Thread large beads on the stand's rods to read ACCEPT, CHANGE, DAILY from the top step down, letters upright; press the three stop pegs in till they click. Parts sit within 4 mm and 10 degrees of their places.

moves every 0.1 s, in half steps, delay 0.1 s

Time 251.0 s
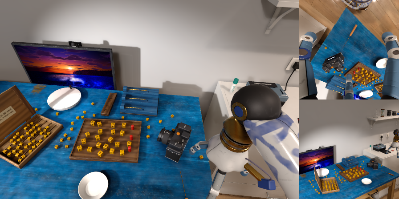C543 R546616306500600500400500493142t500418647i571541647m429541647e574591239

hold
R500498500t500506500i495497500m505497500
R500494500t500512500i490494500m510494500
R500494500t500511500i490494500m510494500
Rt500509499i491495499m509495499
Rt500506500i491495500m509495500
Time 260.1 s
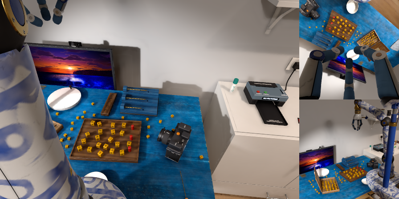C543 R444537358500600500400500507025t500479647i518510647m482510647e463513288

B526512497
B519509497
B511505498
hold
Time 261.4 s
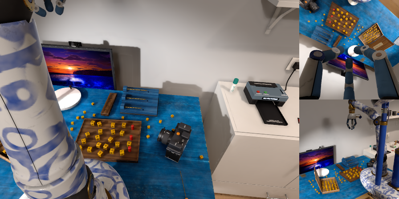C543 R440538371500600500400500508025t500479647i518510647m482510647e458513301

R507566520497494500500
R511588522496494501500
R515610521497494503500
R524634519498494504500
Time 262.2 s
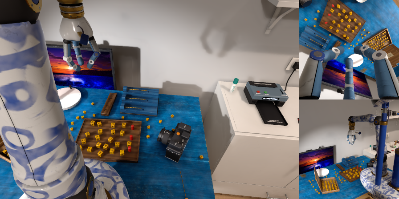C543 R451587380497600495400497501025t500479647i518510647m482510647e460513304

R603686485507500499500e531516555
R595666466507500496500
R580640452506500495500
R562612447
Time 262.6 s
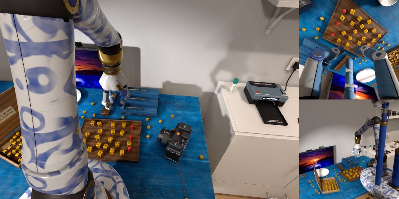C543 R473629378497600498400497500025t500479647i518510647m482510647e466516316

R544582449502500496500
R530554461502498496500
R516530476
hold
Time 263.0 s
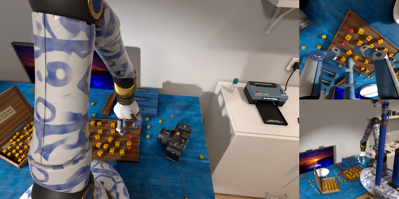C543 R483649368499600500400499500025t500479647i518510647m482510647e472520323

R502500499
hold
hold
R498500504
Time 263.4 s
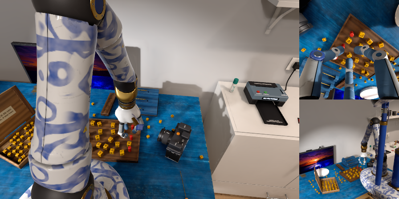C543 R484650366500600500400500499025t500479647i518510647m482510647e472520323

R497504505
R495514510502502499500
R495526512
R495542507
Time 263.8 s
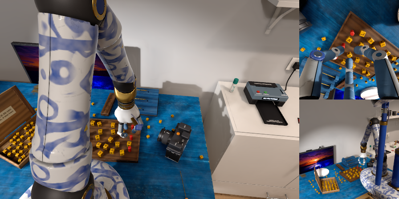C543 R483652368500600500400500500025t500479647i518510647m482510647e472521325

R498556501
R500558500
R500550500
R500532500
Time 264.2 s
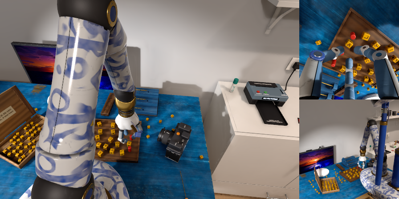C543 R483664369500600500400500500025t500479647i518510647m482510647e474527335

R500516500
hold
hold
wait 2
R502506499
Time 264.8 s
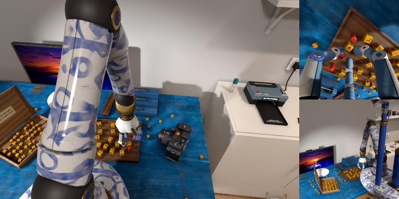C543 R483668369500600500400500500025t500479647i518510647m482510647e475530339

R500512497
R500522500
R500528500
R500524500
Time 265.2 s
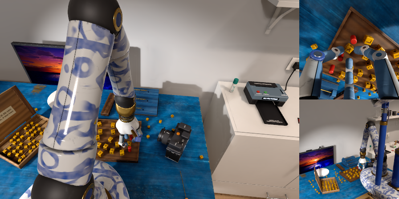C543 R483670369500600500400500500025t500479647i518510647m482510647e476532341

R499514498
R499506498
R500502500
hold
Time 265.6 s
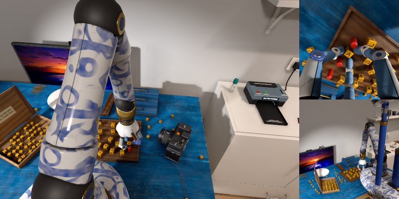C543 R483674368501600500400501500025t500479647i518510647m482510647e477534344

hold
Rt500504500i497498500m503498500
Rt500506500i496497500m504497500
Rt500506500i495497500m505497500
Rt500501500i498499500m501500500
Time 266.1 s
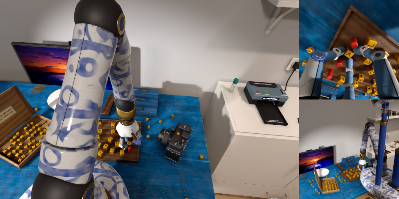C543 R483674369501600500400501500021t500482647i516509647m484509647e477534344

Rt500504498i495498497m505497497
Ri494497496m506496496
R500498500i495497497
R500490500m505497498
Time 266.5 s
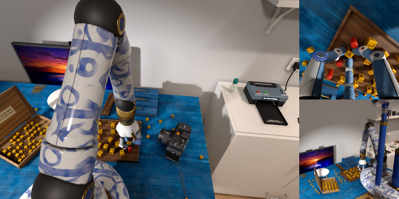C543 R483674369501600500400501500018t500484647i515508646m485509647e477534344

R500482500498500501500t500504498i495498498
R497470500498502501500
R493464504500506500500
R474476509500524500500
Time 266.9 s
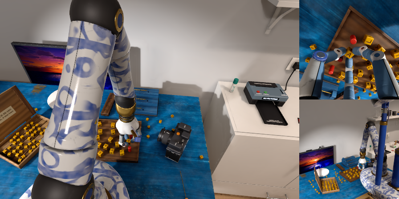C543 R483669369500600500400500501018t500484647i515508646m484509647e476532341

R453492519500546500500
R435498529499566498500
R421500534499580498500
R414500535500584500500e411510513
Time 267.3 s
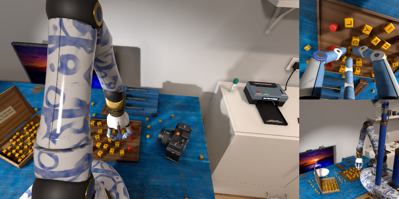C543 R471667374500600500409501540018t500484647i514509646m484509647e466530341

R414500535500584500500
R415500536500584500500
R415500536500586500500m506497497
R414500535502586499500
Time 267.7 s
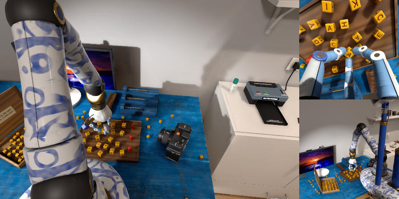C543 R452667382500600499452501588018t500484647i514509646m484509647e447533343

R418502534502582499500
R430506529500572500500
R444512524500556500500
R468524515500534500500
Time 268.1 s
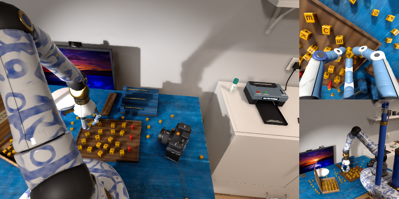C543 R435668389500600499508501600018t500484647i515508646m485509647e429539342

R487532503501514502500
R498526501
R502516499
R500508500
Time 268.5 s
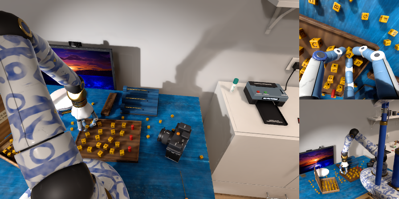C543 R432674390500600499519501598018t500484647i515508646m485509647e425544345

R500502500
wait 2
Rt500502499i498499499m503499499
Rt500499500i499500500m501500500
Ri501500500m499500500
Rt500498500i501501500m498501500
Rt500498500i502501500m498501500
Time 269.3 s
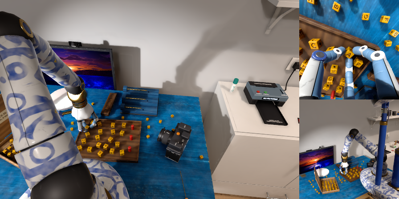C543 R432674390500600500519500598020t500483647i516509647m484509647e425544346

Rt500498500m498501500
Rt500498500m499501500
hold
R500496500t500499500
R500486500
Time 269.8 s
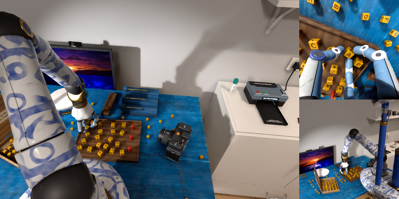C543 R432674390500600500519500598025t500480647i517510647m482510647e425545346

R500476500500498500500i501501500
R500468500500492500500
R500472500500476500500
R500486500501454502500
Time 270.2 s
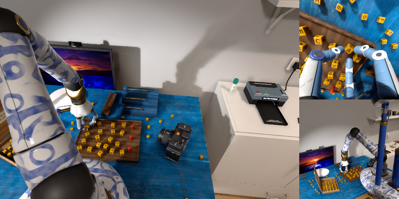C543 R432669390500600500514500599026t500480647i518510647m482510647e426541343

R500496500504434505500e528488505
R502500499504422507500
R502500499504418505500
R500498500507418505500
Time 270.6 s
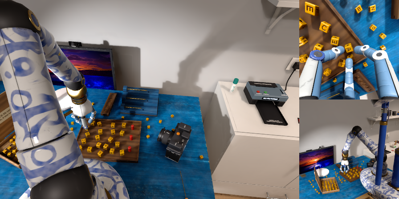C543 R432668390496600501463497593026t500480647i518511647m482511647e432538344

R499498498507420505500
R502500499505428503500
R500500500505444503500
R500500500503466503500
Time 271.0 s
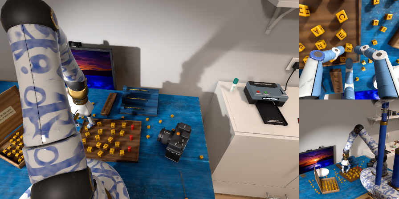C543 R432668390493600503418492557026t500480647i518511647m482511647e441537346

R500498500501486502500
R499500498500496500500
R499500498
hold
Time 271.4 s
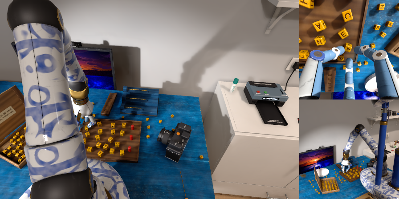C543 R431668390492600503412491547026t500480647i518511647m482511647e444536346

hold
R501504502500502500500
R501510502500504500500
R498522501
R498528501500502500500
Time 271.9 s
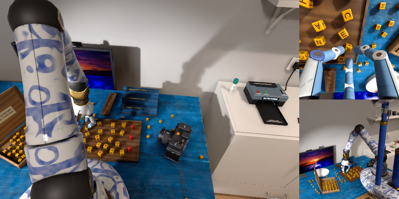C543 R432669390492600503413491549026t500480647i518511647m482511647e444537347

R500524500
R502514499
R502506499
hold
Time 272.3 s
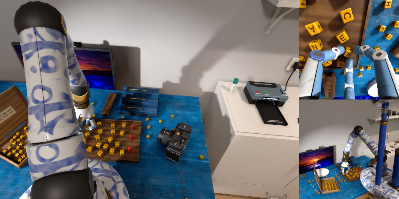C543 R431674390492600503413492549026t500480647i518511647m482511647e444540350

hold
Rt500503500i497498500m503498500
Rt500505500i496497500m505497500
Rt500505500i496497500
Rt500505500i495497500m505497500
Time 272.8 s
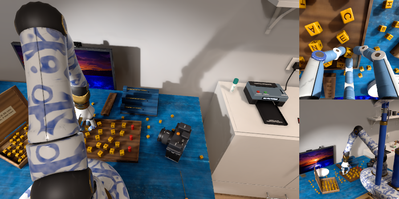C543 R432674390492600503413491549020t500483647i516509647m484509647e444541350

Rt500503499i496498498m504498498
Rt500504498i494497497m506497497
Ri494497496
R500492500t500503498
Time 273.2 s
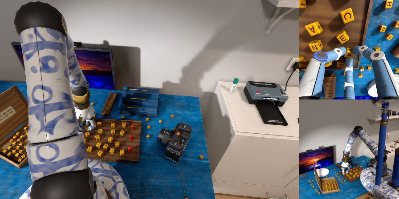C543 R432674390492600503413491549018t500484647i515509647m485508647e444541350

R501478502
R504450505500502500500
R512426508500506500500
R536414524499518498500e509460455
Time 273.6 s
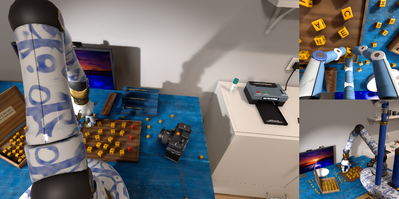C543 R432666391492600504414491551018t500484647i515509646m485508647e444537347

R562418544499530498500e512472468
R581444560499540498500
R594470567499546498500
R600490570499548498500
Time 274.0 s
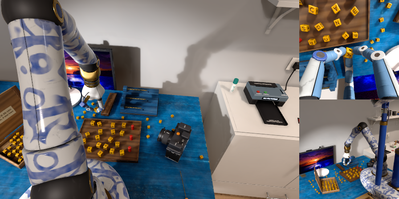C543 R447651401494600505429492570018t500484646i515509646m485508647e448531341

R598498571499550498500
R598500571500550497500
R600502570502548499500
R598502568502548499500
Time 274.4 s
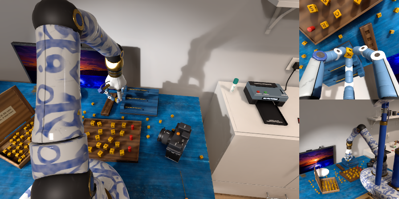C543 R469650417496600505460494592018t500484646i515509646m485508647e454538350

R600502570503548497500
R597502570504548499500
R596504568503548500500
R592510564503546500500
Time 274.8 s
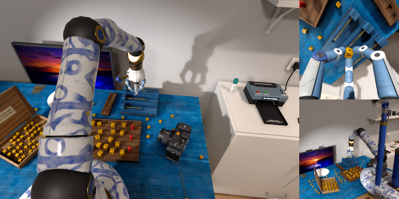C543 R491651432499600507497493600018t500484646i515509646m485508647e462550360

R580514556504538499500i495498498m506499497
R553510537504526499500
R527504519503514500500
hold
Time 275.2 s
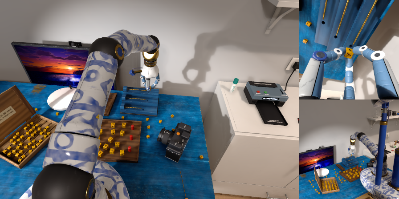C543 R506653442501600508521492597018t500484646i516509647m486509647e472566367

R503500503
R498498501502500499500
hold
R500500500
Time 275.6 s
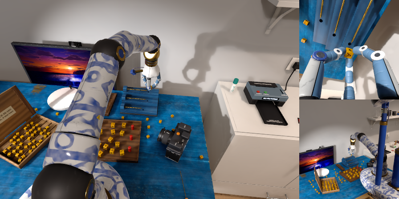C543 R506653443501600509523491597018t500484646i516509647m486509647e473567367

hold
R500502500
R497506500
R496516501500502500500
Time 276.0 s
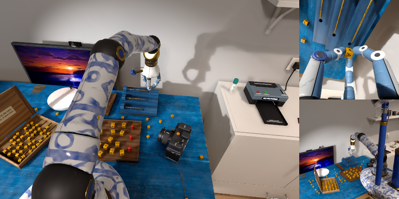C543 R506653443501600509523491597018t500484646i516509647m486509647e473567367

R494522502500502497500
R495520504
R497516500
R497508500
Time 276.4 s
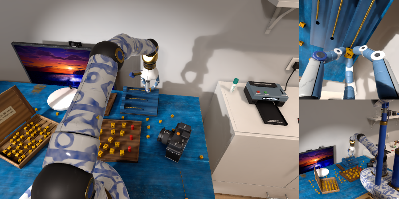C543 R505657443502600509523491597018t500484646i516509647m486509647e472569368

R491502502
R486500502
R483500502
R483498502
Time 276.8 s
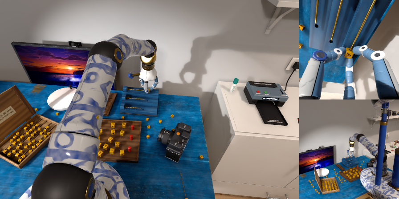C543 R503658444502600509523491597018t500484646i516509647m486509647e471570368

R484500500
R489500499
R493498501
hold
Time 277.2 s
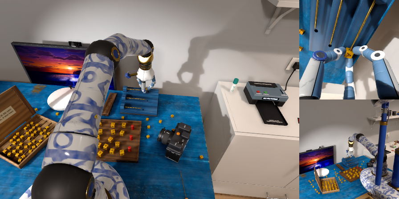C543 R500658444502600509523491597018t500484646i516509647m486509647e469569368

hold
hold
Rt500501499i497499499m503499499
Rt500501500i499500500m501500500
Rt500499500i501500500m499501500
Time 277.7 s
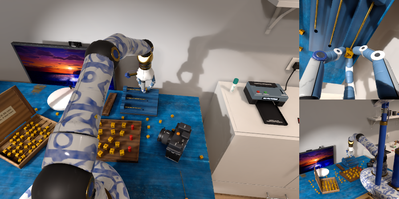C543 R500658444502600509523491597018t500484646i516509647m486509647e469569368

Rt500498500i501501500m498501500
Rt500497500i502501500
Rm498501500
Rt500498500
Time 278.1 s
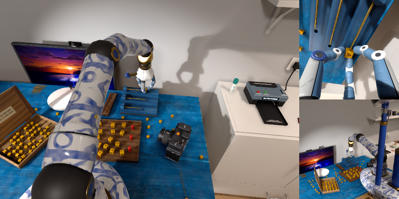C543 R500658444502600509523491597022t500482646i517510647m484510647e469569368

hold
R500496500t500499500
R500488500
R499478496500498500500
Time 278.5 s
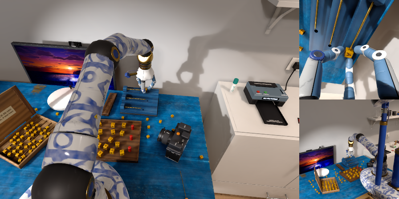C543 R500657444502600509523491597025t500480647i518510647m482511647e469569368

R495470491500492500500e489478494
R488472476497474500500
R474486454495450497500
R465496438495430497500i499500500
